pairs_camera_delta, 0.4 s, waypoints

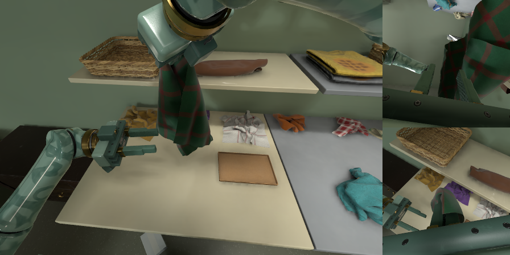R -35 -135 282, -29 -5 96, 79 -58 20, 2. L -98 32 377, 100 -5 4, -6 -72 70, 43. Base. Head 6 46. Camera 1409, 0 -70 -72

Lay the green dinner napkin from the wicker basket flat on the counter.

R: position x=+0 y=+0 z=+0 grip=+1 | L: position x=+17 y=-2 z=+0 rotation rx=+0.1 ry=-0.1 rz=-0.1
